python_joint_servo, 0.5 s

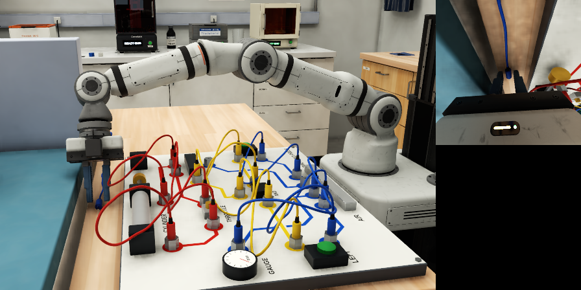R joints -10 62 41 25 74 94, 789 217 22, 0 42 -91, -100 1 0, 22. Torso joints 393. Base. Camera 701 1074 402, -18 -93 -31, -98 19 0
arm.servo_j([-0.167, 1.075, 0.720, 0.443, 1.297, 1.633])
arm.gripper.move(0.022)
torso.move(0.393)
base.move(0.000, 0.000, 0.000)

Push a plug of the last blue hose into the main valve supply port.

arm.servo_j([-0.168, 1.083, 0.731, 0.447, 1.279, 1.624])
arm.gripper.move(0.000)
